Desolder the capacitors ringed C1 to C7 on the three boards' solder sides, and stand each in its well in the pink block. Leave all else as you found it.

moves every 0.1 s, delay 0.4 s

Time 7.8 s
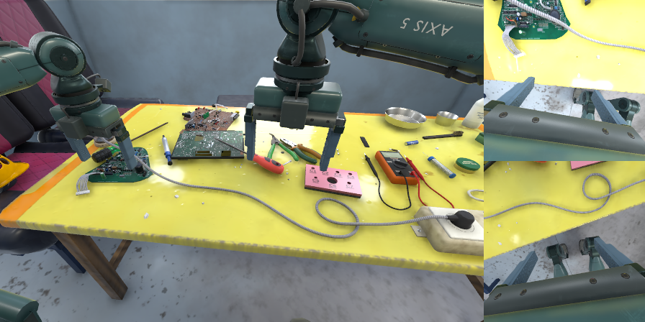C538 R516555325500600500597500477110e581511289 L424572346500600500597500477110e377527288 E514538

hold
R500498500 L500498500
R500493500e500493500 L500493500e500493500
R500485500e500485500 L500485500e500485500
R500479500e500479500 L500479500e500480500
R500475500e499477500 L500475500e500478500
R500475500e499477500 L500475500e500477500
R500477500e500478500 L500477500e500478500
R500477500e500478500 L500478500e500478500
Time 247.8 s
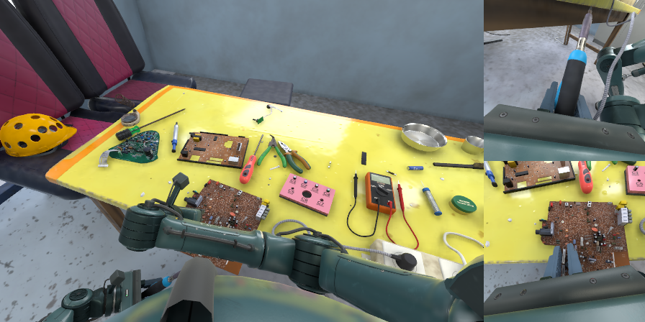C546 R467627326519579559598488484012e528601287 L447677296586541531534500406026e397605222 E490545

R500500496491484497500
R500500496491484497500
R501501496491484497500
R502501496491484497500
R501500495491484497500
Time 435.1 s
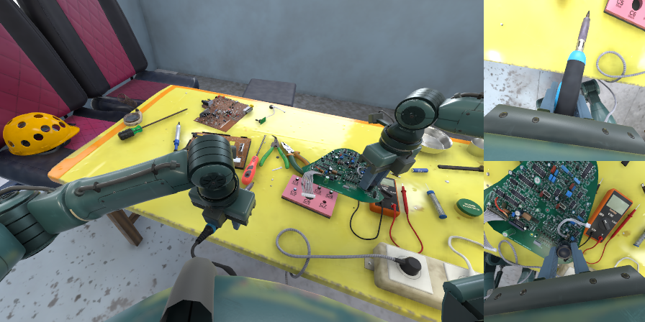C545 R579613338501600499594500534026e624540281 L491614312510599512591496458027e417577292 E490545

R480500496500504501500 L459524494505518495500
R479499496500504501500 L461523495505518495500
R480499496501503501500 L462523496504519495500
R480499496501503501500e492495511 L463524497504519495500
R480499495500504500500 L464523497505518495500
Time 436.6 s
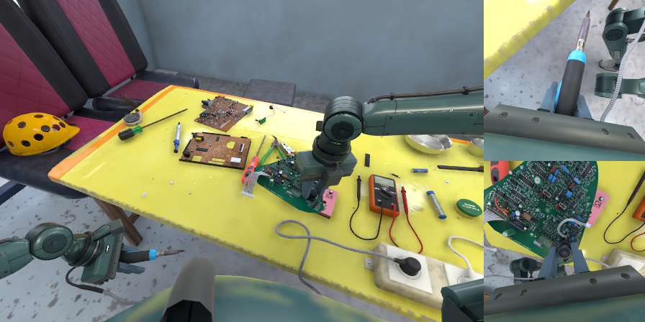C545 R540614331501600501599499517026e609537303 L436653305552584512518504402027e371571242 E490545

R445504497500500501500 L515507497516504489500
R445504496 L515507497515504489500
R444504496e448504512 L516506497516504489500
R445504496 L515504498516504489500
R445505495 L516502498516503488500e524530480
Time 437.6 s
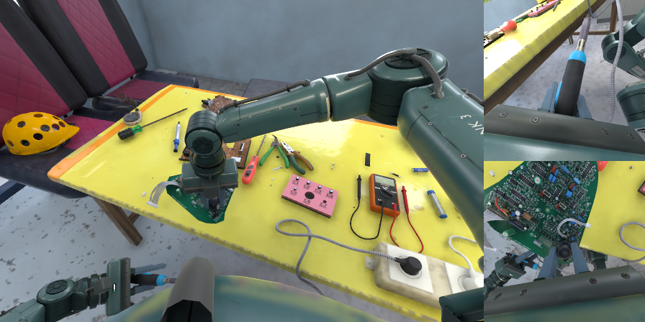C545 R481619327500600500599500516026e555540325 L449660301583540539516550415027e381591225 E490545

R490503497 L511498498510502493500e524515498
L507499499506502496500e516510500
L504500499503501498500e508505501
L502500499501500499500
R500499500
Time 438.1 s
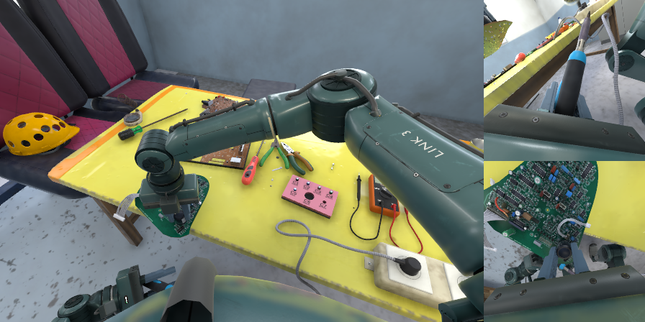C545 R462624321500600500599500516026e534546322 L457661300590513541523567429027e399607218 E490545

hold
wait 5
L500503501497499499500
L500507502494499499500e504503502
L501511502489499499500e506504503
R501500500 L501515503485498499500e504503505
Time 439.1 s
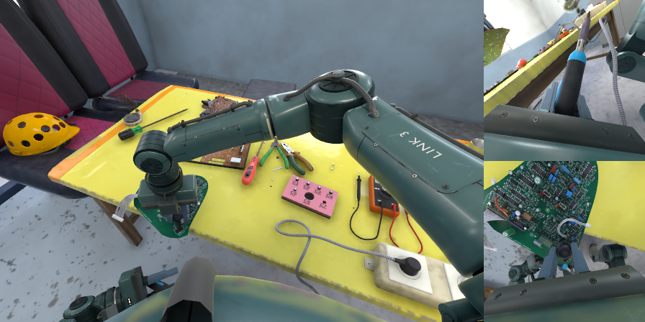C545 R462624321500600500599500517026e534546322 L458661300591509541524569432027e404610218 E490545

R506502498 L500518503482498499500e501501507
R514506495 L501518502481498499500
R527511491 L501516501481497499500
R537516488500500499500 L501515501481497499500
R542518487 L501514501480498499500
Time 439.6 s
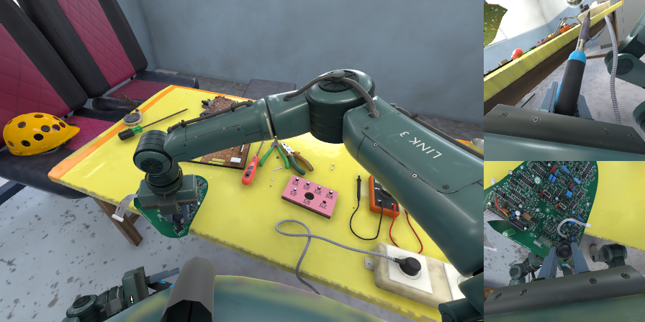C545 R462624321500600500599500517026e534546322 L458665301590514541526558423027e405611220 E490545

R541518487 L502513500481498499500
R532514489501500500500 L502511500482497499500
R521509493 L502509500483497499500
R509503497 L501505501487498499500
R503501499 L501503500492499499500
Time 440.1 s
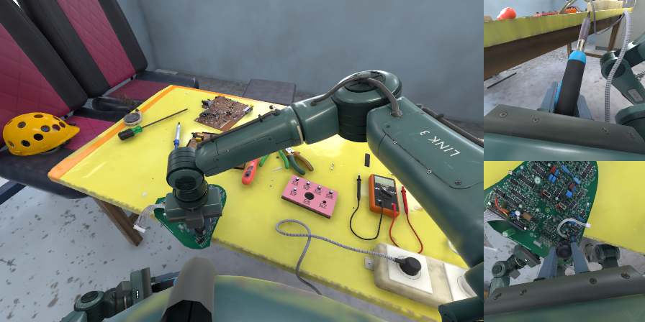C545 R477631316500600500599500517026e546547324 L459674301589526536530526408027e405611225 E490545

L501501500496499499500
hold
hold
hold
hold
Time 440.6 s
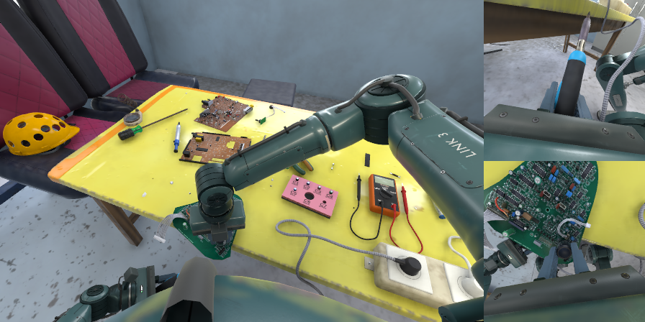C545 R487635313500600501599500517026e554549325 L459678301589534531532501405027e403610228 E490545

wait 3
R500501501
R500504502
R501507503
R501509503e500501500
R501508503
R501505502
R501503501
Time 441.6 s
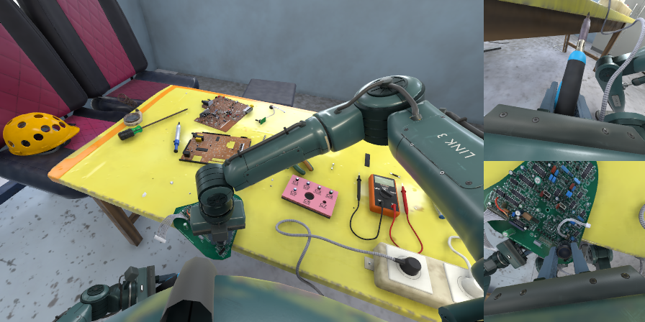C545 R487636313500600501599499517026e554549325 L459678301589534531533500405027e403610229 E490545

hold
hold
hold
R499500501
R499501501
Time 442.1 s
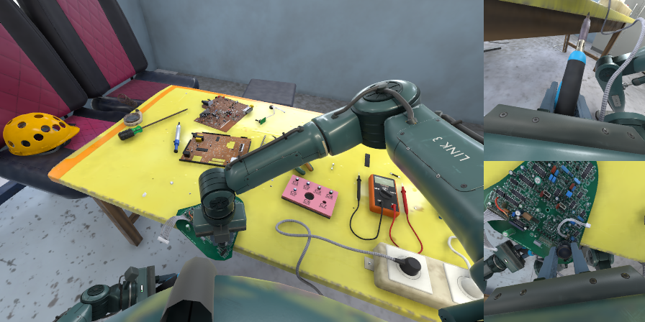C545 R488640314500600501599499517026e554551325 L459679301589534531533500405027e404610229 E490545

R500503500
R500504499
R500504500
R500503500
R500503500
R500499500 L500500500500500500500
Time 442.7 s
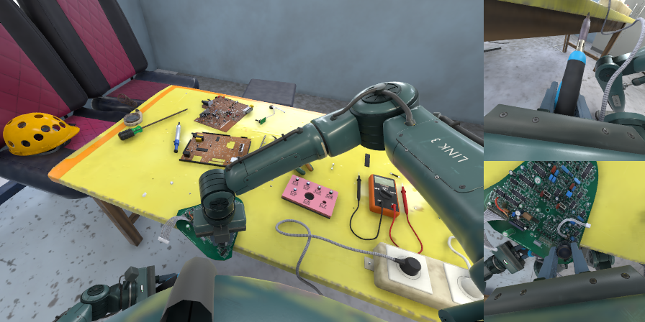C545 R488641315500600501599499517026e554552324 L459679301589534531533500405027e404610229 E490545

hold
hold
hold
hold
hold
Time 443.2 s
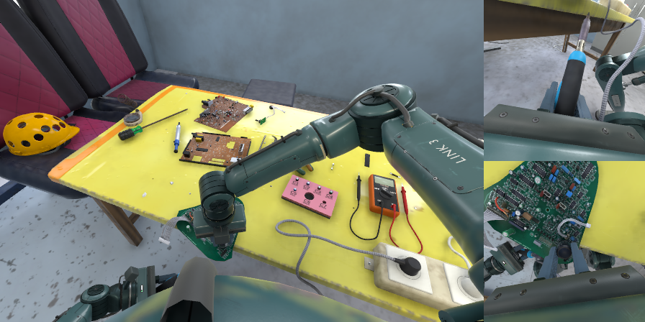C545 R488642315501600501599499517026e554552324 L459679301589534530532500405027e404610229 E490545

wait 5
L506498506
R500499499 L513497512
R500498500 L522495519
R500497500 L527493523500498499500
L524492520
R500498500 L517492513
L511494507
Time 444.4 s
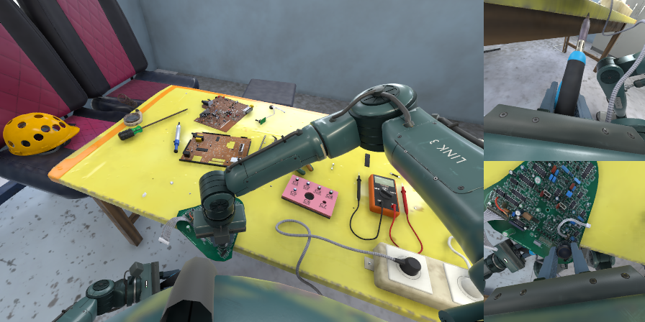C545 R488642314500600501599499517026e554552324 L463678305589534530532500405027e405611230 E490545

L506496503499499500500
hold
hold
hold
hold
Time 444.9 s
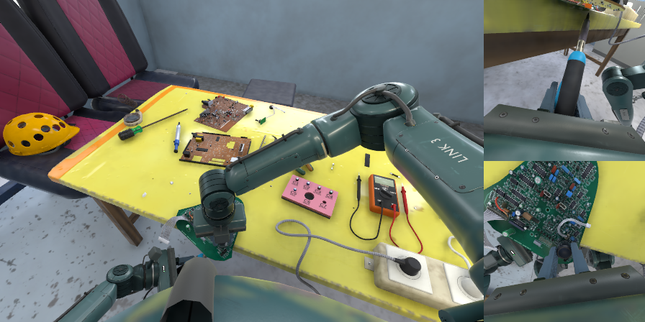C545 R488641315500600501599499517026e554552324 L472674312589534530532500405027e409612236 E490545

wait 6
L500499499
hold
hold
L501499499
hold
L500499500
L500499500
hold
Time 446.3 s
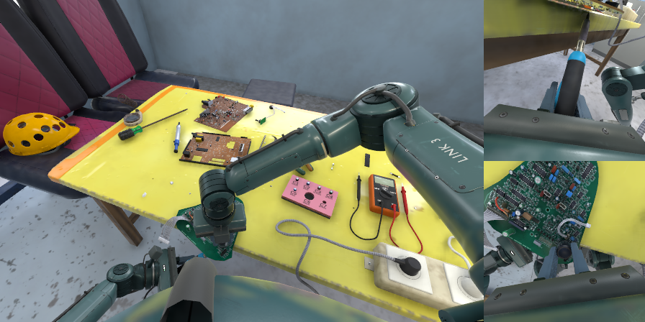C545 R488641315500600501599499517026e554552324 L472674312589534530532500405027e408612236 E490545

hold
L501499500
hold
hold
L500499500
hold
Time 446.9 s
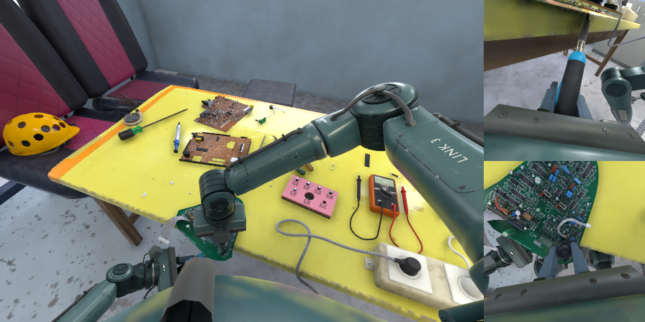C545 R488641315500600501599499517026e554552324 L472673312589534530532500405027e408612236 E490545

hold
L500499499
hold
hold
L501499500
hold
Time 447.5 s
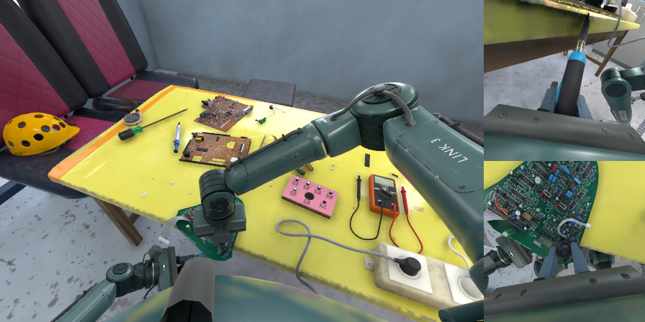C545 R488641315500600501599499517026e554552324 L472673312589534530532500405027e407612235 E490545

L500499500
hold
L500499500
hold
L500499500
hold
L501499499
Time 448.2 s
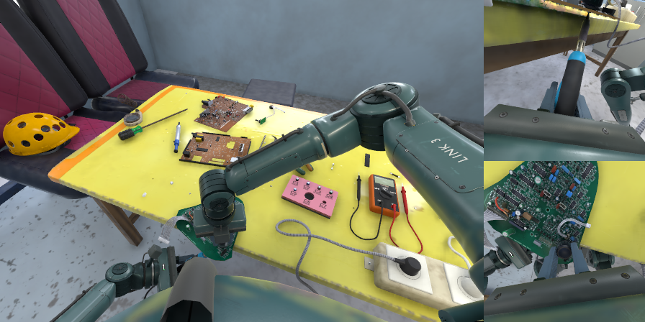C545 R488641315500600501599499517026e554552324 L472672312589534530532500405027e407612235 E490545

hold
L500500500500500500500
hold
L500500500500499499500
hold
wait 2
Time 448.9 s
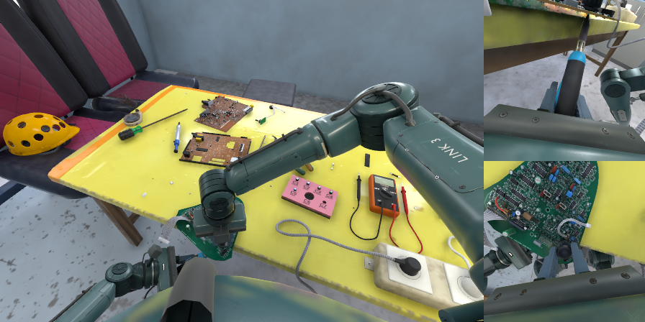C545 R488641315500600501599499517026e554552324 L472672312589534530532500405027e407611235 E490545

hold
hold
hold
hold
hold
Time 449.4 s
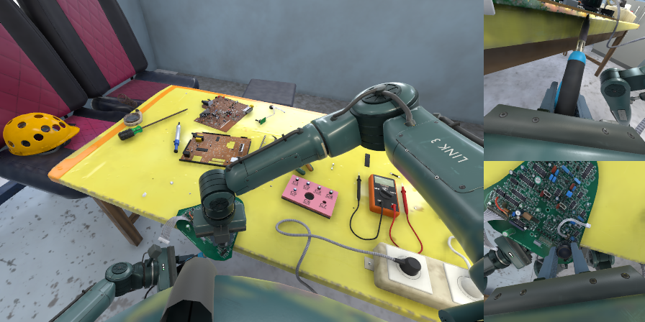C545 R488641315500600501599499517026e554552324 L472672312589534530532500405027e407612235 E490545

hold
hold
hold
hold
hold
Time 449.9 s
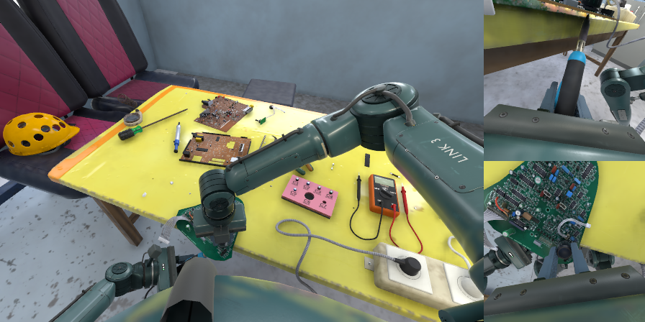C545 R488641315500600501599499517026e554552324 L472672312589534530532500405027e407612235 E490545

hold
hold
hold
L501499500
hold
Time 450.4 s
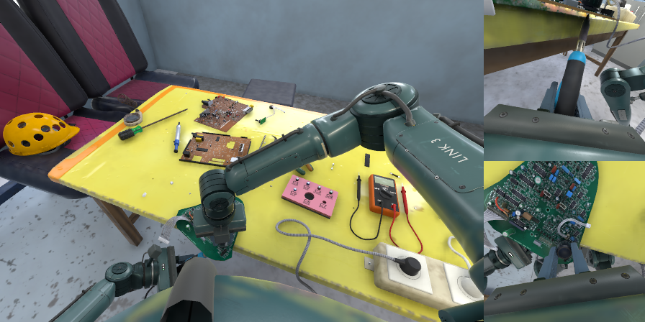C545 R488641315500600501599499517026e554552324 L472672312589534530532500405027e407612235 E490545

L501499500500498499500
hold
hold
hold
hold
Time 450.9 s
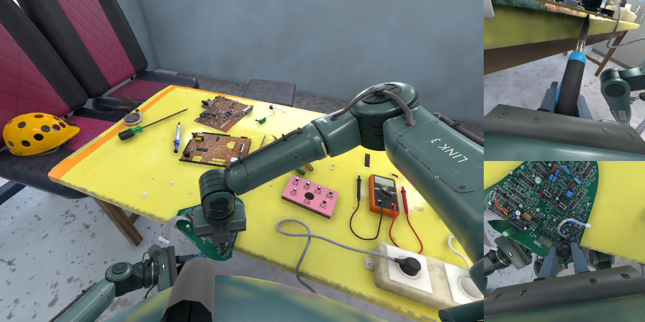C545 R488641315500600501599499517026e554552324 L472672312589534530532500405027e407612235 E490545

hold
hold
hold
hold
hold
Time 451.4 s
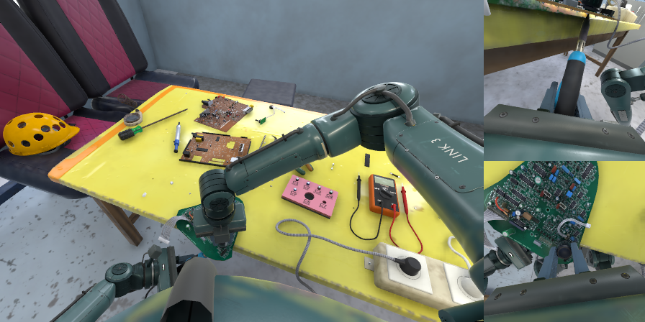C545 R488641315500600501599499517026e554552324 L472672312589534531533500405027e407612235 E490545

hold
hold
hold
hold
hold
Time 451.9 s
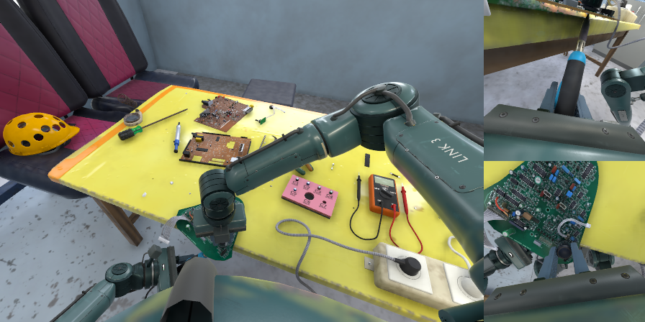C545 R488641315500600501599499517026e554552324 L472672312589534531533500405027e407612235 E490545

L500500500
hold
hold
hold
hold
